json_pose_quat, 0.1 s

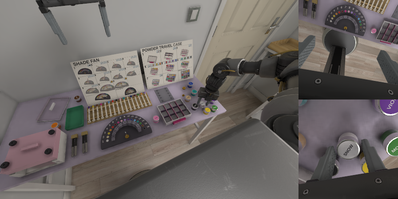R 404 -558 38, 0 0 -100, -65 -76 0, 46. L 514 -9 530, 0 0 -100, 0 -100 0, 110. Base. Camera 120 -31 675, 57 -25 -78, -41 -91 0
{"right": {"position": [0.404, -0.558, 0.038], "rotation": [0.000, 0.938, -0.346, -0.002], "gripper": 0.046}, "left": {"position": [0.514, -0.009, 0.530], "rotation": [0.001, -1.000, 0.000, 0.000], "gripper": 0.110}, "base": [0.000, 0.000, 0.000]}

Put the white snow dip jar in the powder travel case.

{"right": {"position": [0.404, -0.558, 0.036], "rotation": [0.000, 0.938, -0.346, 0.002], "gripper": 0.028}, "left": {"position": [0.514, -0.008, 0.530]}}
